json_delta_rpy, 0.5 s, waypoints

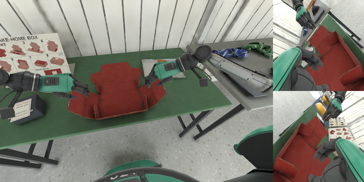R 435 -171 193, 25 24 -94, -2 97 24, 36, tips 15 21 124, 24 73 126, 6 73 125, -10 40 66, -21 39 59. L 432 164 194, 26 -23 -94, -2 97 -24, 40, tips 15 -19 125, 24 -75 126, 6 -74 125, -10 -40 67, -22 -39 60. Base. Head -11 46. Camera 112 -16 560, 62 -14 -77, -20 -98 2

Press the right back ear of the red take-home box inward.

{"right": {"position": {"x": -0.1, "y": 0.0, "z": -0.1}, "rotation": {"roll": 0.4, "pitch": 0.0, "yaw": 0.0}, "thumb": {"thumb_x": 0.2, "thumb_y": 0.0, "thumb_z": 0.2}, "index": {"index_x": 0.0, "index_y": -0.2, "index_z": 0.1}, "middle": {"middle_x": 0.0, "middle_y": 0.1, "middle_z": 0.0}, "ring": {"ring_x": 0.0, "ring_y": 0.0, "ring_z": -0.7}, "little": {"little_x": 0.3, "little_y": 0.0, "little_z": -0.3}}, "left": {"position": {"x": -0.1, "y": -0.2, "z": -0.3}, "grip": 1.00, "thumb": {"thumb_x": 0.0, "thumb_y": 31.0, "thumb_z": -1.9}, "index": {"index_x": -2.6, "index_y": -30.2, "index_z": -2.3}, "middle": {"middle_x": -1.9, "middle_y": -32.0, "middle_z": 0.2}, "ring": {"ring_x": -2.5, "ring_y": -63.4, "ring_z": 55.1}, "little": {"little_x": -6.4, "little_y": -61.4, "little_z": 44.5}}, "base": {"forward": 0.0, "left": -0.3, "turn_left": 0.0}}
